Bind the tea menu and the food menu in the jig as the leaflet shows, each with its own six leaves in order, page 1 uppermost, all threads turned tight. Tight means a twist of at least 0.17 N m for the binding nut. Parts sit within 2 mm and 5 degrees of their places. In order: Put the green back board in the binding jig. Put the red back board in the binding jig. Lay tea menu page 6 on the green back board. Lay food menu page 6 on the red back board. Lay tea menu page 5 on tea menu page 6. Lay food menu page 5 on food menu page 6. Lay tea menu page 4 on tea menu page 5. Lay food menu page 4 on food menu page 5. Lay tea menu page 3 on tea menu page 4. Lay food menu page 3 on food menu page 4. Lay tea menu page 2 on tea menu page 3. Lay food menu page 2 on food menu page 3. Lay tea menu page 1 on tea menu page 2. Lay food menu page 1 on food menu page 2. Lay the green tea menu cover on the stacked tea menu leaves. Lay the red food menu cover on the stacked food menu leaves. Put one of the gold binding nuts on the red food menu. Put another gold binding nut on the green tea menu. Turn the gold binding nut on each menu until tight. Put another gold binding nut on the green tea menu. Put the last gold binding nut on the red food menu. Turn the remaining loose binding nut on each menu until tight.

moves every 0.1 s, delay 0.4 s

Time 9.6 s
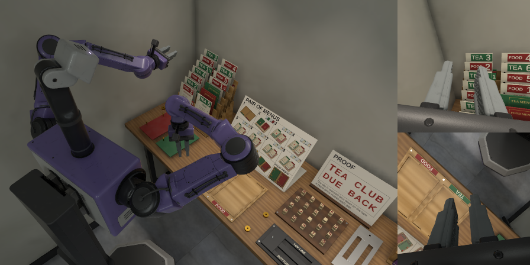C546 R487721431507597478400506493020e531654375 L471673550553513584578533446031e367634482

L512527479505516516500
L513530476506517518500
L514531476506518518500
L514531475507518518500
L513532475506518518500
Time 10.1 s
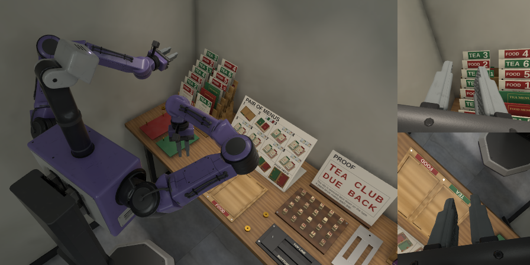C546 R487721431507597478400506493020e531654375 L472675548556515582573537443031e367634482

L513532475506518518500
L512532476506518519500
L511532475506519518500
L506533474506519518500
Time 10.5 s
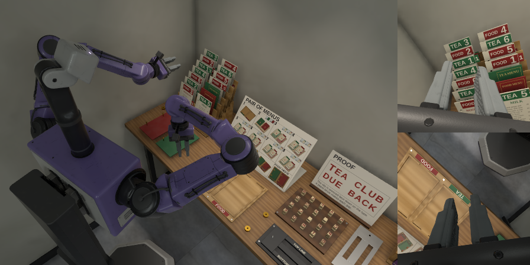C546 R487721431507597478400506493020e531654375 L476685540567522571552555434031e367635483

L499534472505519517500
L494535471505520517500
L491534470505520516500
L491535470505520516500
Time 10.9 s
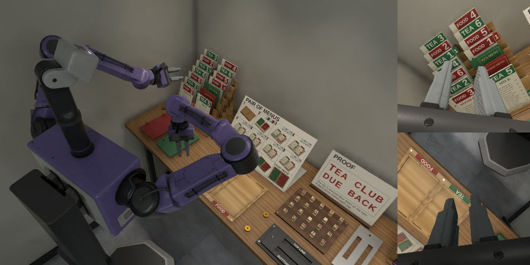C546 R487721431507597478400506493020e531654375 L480695533575531559526568431031e370635483

L491535470505520516500
L491536470505520517500
L490536470505520517500
L489535470505520517500
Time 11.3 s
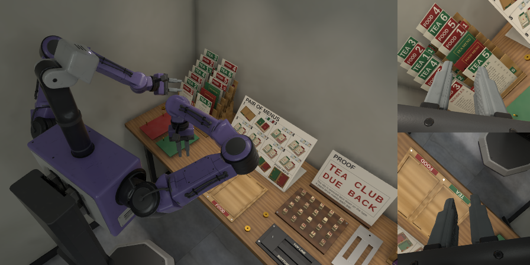C546 R487721431507597478400506493020e531654375 L480707523579543544497574433031e369635483

L489535470505520516500
L487534471505520516500
L485534471505520516500
L479531472504521516500
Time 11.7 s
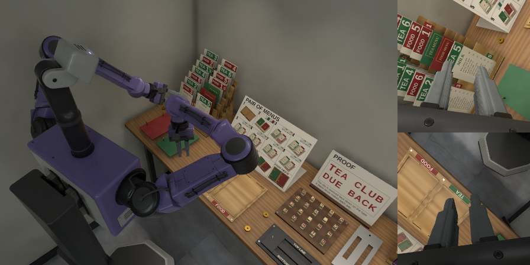C546 R487721431507597478400506493020e531654375 L477718514578555530469575442031e369636483

L474530473503521515500
L470528475503522515500
L468527475503522514500
L467527475503522515500
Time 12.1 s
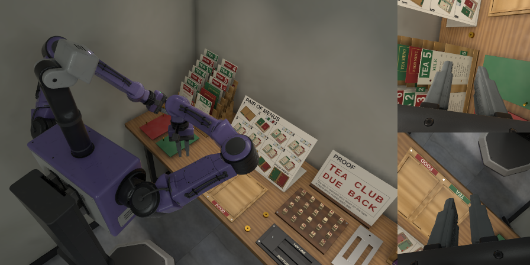C546 R487721431507597478400506493020e531654375 L473729504572567516445571456031e373635483

L468526476503522515500
L468526475503522515500
L468526476502522515500e506501500
L467527476502521515500e508502500
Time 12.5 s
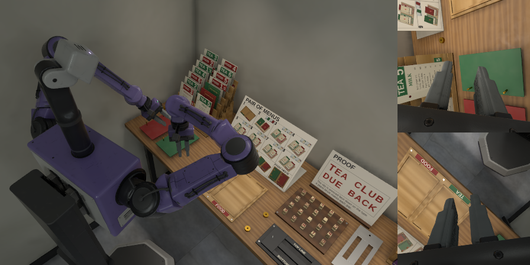C546 R487721431507597478400506493020e531654375 L464739496563578503425561475031e373635483

L466526477502521515500e510502500
L464524479502522514500e510500499
L462520481501522514500e508500499
L460516484500522514500e504500499
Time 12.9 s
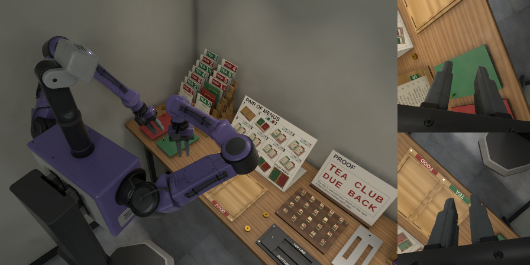C546 R487721431507597478400506493020e531654375 L453747488548587492413548497031e374635482

L459513486500522514500e502500500
L458511488500523514500
L457510489499523514500
L456510489499523514500
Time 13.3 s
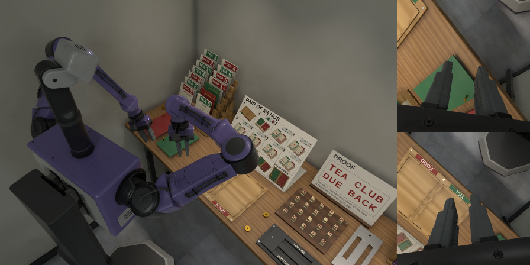C546 R487721431507597478400506493020e530654375 L442755481531594485408534520031e377635482

L457510489499523514500
L457510490499523514500
L457510490499522514500
L457509490499522513500
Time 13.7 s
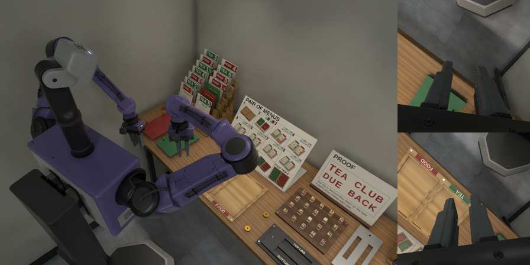C546 R487721431507597478400506493020e531654375 L428759477512597479412520543031e377635482

L459509491499521513500
L470506494500516509500
hold
hold
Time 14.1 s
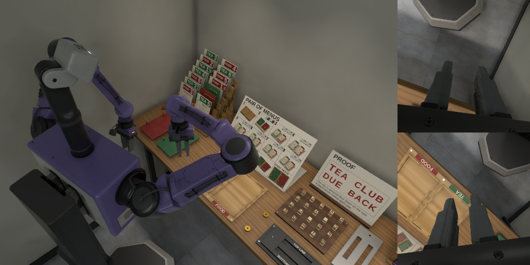C546 R487721431507597478400506493020e531654375 L414763474492597478423508564031e380635482

hold
hold
hold
B506500499
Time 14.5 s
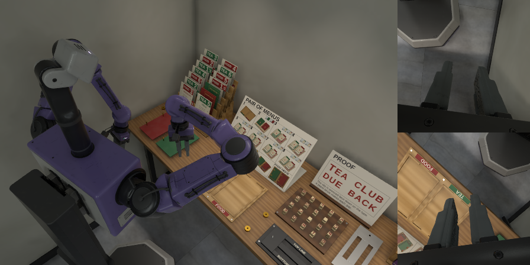C546 R487721431507597478400506493020e531654375 L404765472477595481437501577031e384635480

B518500497
B532500495
B543500494
B553500492
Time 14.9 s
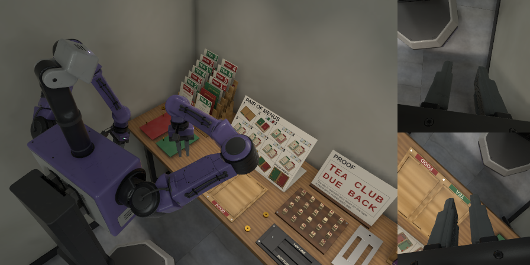C546 R487721431507597478400506493020e531654375 L403765472476595481437500578031e384635480

B561499491
B566499489
B568499490
B568499491
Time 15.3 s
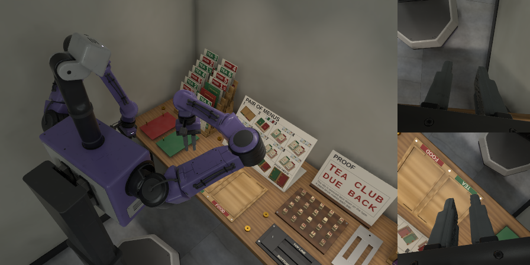C546 R495721441507597478400506494020e537654383 L412765482476595481438500579031e392635489

B565500492
B559500493
B550500493
B539500492
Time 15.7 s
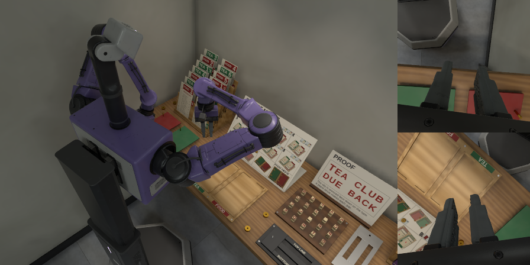C546 R514721460506597478400506498020e553654400 L432765504476595482441500580031e411635511

B527500495
B514500497
B504500495
B498500486
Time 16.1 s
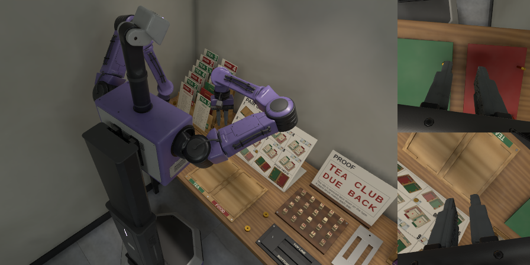C546 R530722477505597477400506500020e568654417 L449765523475595482442500582031e428635530

B495500472
B494500458
B493500446
R502500498 L502500499 B492500436
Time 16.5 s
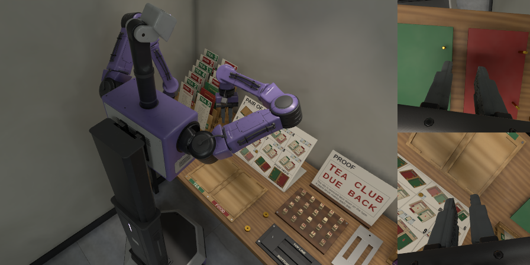C546 R533722479505597477400506501020e572654421 L453765526475595482443500582031e434635536

R501500498 B491500428
B491501423
L500499499 B490501420
B490501420
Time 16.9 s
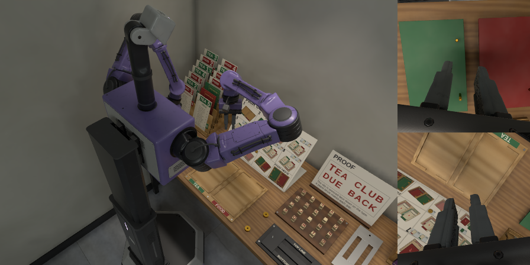C546 R536721467503597477401506513020e569654406 L463765523473595486454500589031e444635535

B490501423
B491501428
B492500435
B493500444
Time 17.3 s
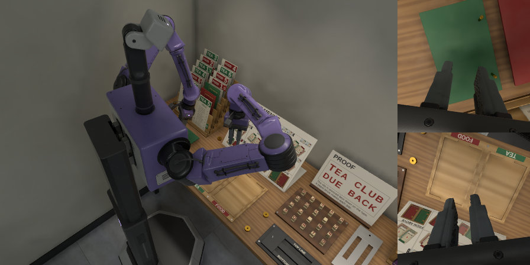C546 R539721443497597477406506535020e558654378 L479765515471595492475500597031e463635531

B494500456
L499501501 B496500469
R500500502 B498500483
L499501502
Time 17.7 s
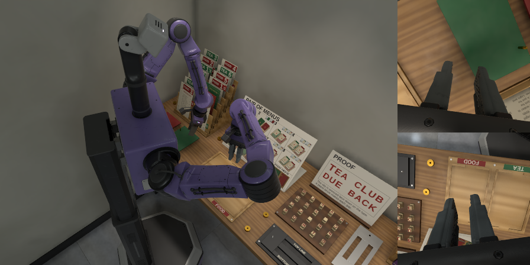C546 R537721422493597478415506553020e541654354 L493765504470595498494500600031e480635523

hold
hold
hold
hold
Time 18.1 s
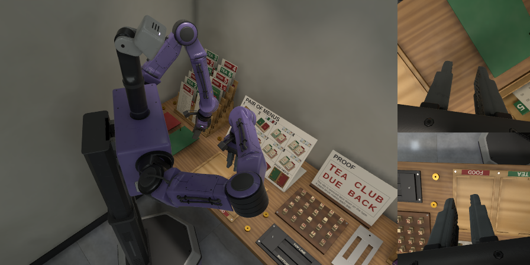C546 R534721414491597479420506559020e532654344 L497765499470595501502500600031e488635518

hold
hold
hold
L488502519496501504500
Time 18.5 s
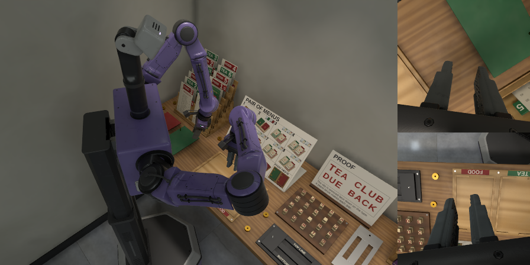C546 R535721415491597478420506559020e532654344 L497765500470595501502500600031e488635519

L475504538492502508500
L463509554491502509500
L459513560493502507500e471515547
L459519560499501502500e477511533
L461523557504499497500
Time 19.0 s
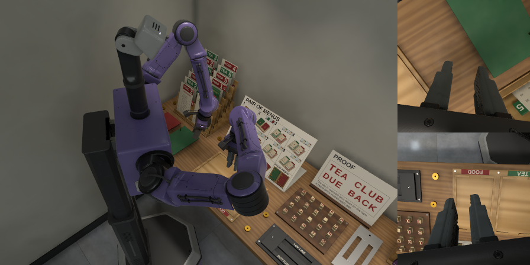C546 R535721415491597478420506559020e532654344 L496765501469595500503501600031e487635520

L466532549508498494500
L472537540509498493500
L482530526
L491517514504499497500
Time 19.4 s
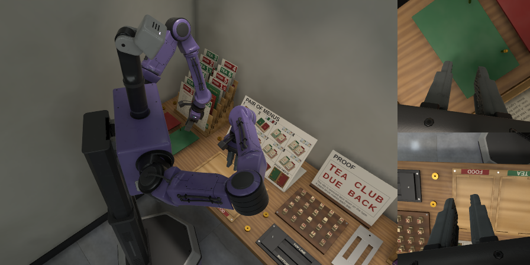C546 R534721416491597478420506559020e532654344 L485769519462592493504510599031e479640536

hold
L499501501501500499500
hold
hold
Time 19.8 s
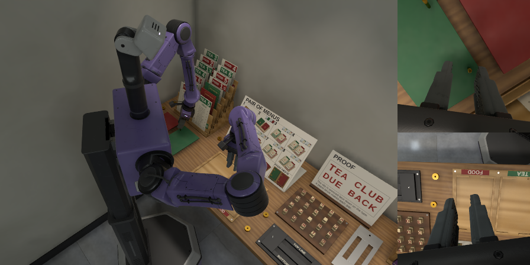C546 R534721415491597479420506559020e532654344 L475779533468595499502502600031e481645538

hold
L501508501
L502516502
L501523501500501500500
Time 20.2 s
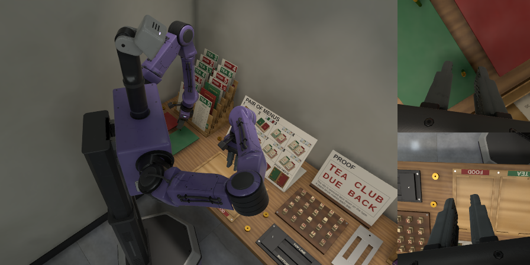C546 R534721415491597478420506559020e532654344 L474781534469595500502500600031e483645537

L501523501
L500517500
hold
hold
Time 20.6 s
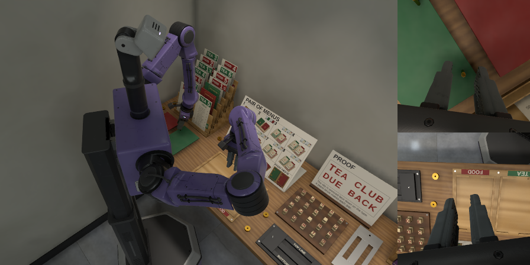C546 R534721415491597478420506559020e532654344 L474783534469595500502500600031e484647537

L500500500500500499469
L500500500
hold
hold
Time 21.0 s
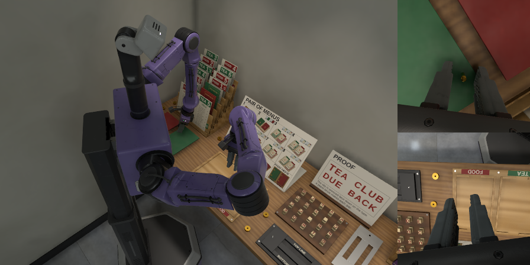C546 R535721415491597478420506559020e532654344 L475789535469595501503500600031e489653537

hold
hold
L502499498
L512492487500501500500e499494496
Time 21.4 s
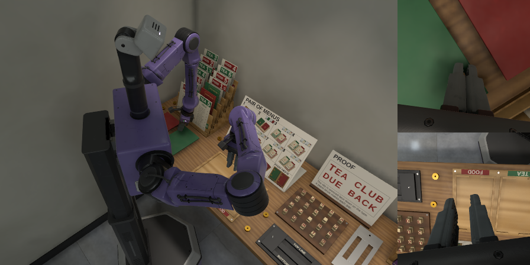C546 R535721415491597478420506559020e532654344 L475789535469595501503500600005e489653536

L525485474e501488490
L538482460499503500500e506486483
L546483451498503500500e511490479
L550487446498503500500e515496478
L552490445498502500500
L552492445498501500500
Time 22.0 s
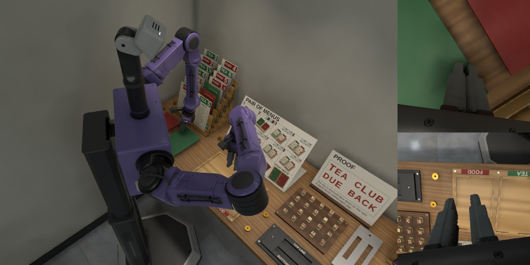C546 R534721415491597478420506559020e532654344 L478788532470595501503500600005e489651535

L552494444
L552496444498499499500
L552498443497498499500e520516478
L552500443497496499500e520520478
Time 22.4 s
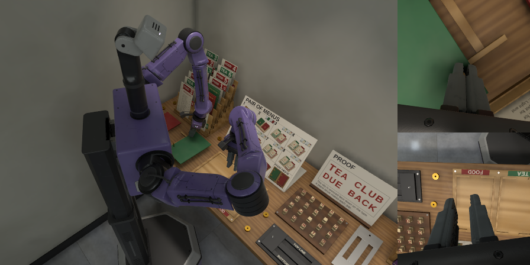C546 R535721415491597478420506559020e532654344 L493783515469595501507501600005e494649527

L550503446497496500500e520523478
L538512459e519527480
L525519473499498499500
L511518487499499499500
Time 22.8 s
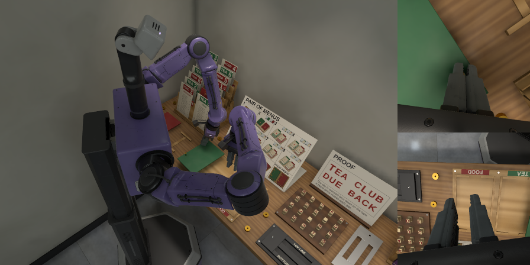C546 R535721415491597478420506559020e532654344 L510781498470595500506502600005e501652519

hold
L501504499
hold
hold
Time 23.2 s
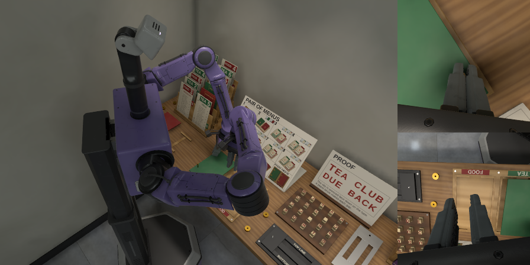C546 R535721415491597478420506559020e532654344 L523784483469595497503504600005e507660512

hold
L500502501
L500503502
L500505502
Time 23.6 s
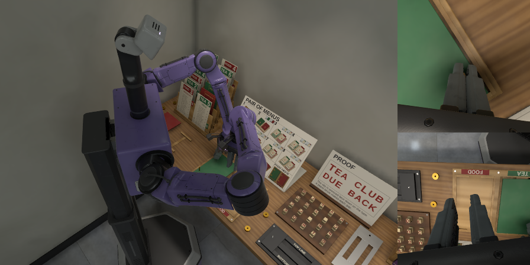C546 R534721415491597478420506559020e532654344 L524787481470595496502504600005e508662511

L500506501
L500505501
L501503502
L501500504
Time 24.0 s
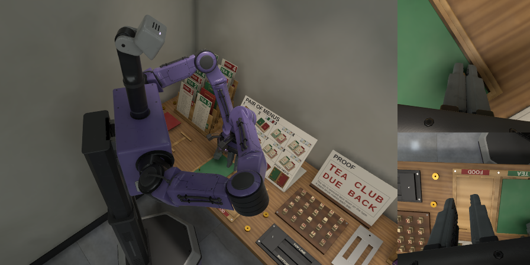C546 R535721415491597478420506559020e532654344 L524788482470595496502504600005e508663511

L500500505
L500500504501500500500
L500500502502500500500
L501501502503500500500
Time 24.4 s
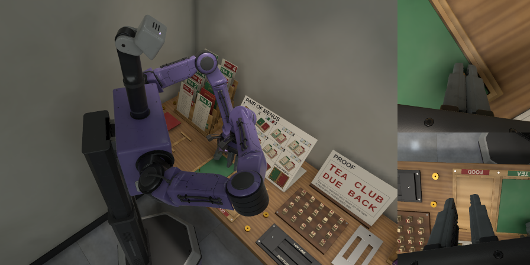C546 R535721415491597478420506559020e532654344 L524789482470595496502505600005e509664511

L501501501504500501500
L501501500
L500502499502501500515
hold
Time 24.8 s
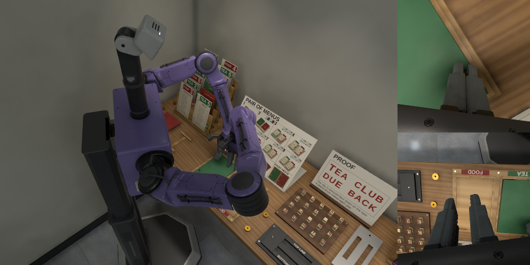C546 R534721415491597479420506559020e532654344 L524789483470595497502504600005e509664511

hold
L500501499500500500500
hold
hold
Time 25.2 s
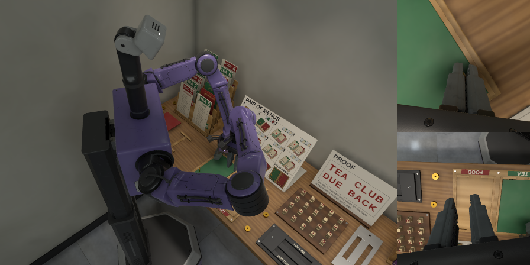C546 R534721415491597478420506559020e532654344 L524790483469595500503500600020e509664508

L500496500
L499478501
L496460504500500500506
L482462516499500499500e479462520
L465477530498499499508
L452493542497499499500
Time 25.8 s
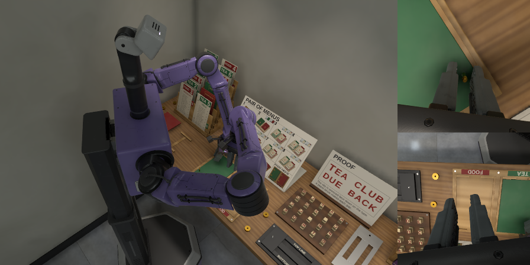C546 R535721415491597478420506559020e532654344 L524790482469595501503500600020e509664508

L447500547496499499500
L446501549496500499500
L447501548497500499500
L447500548498500499500e470489535
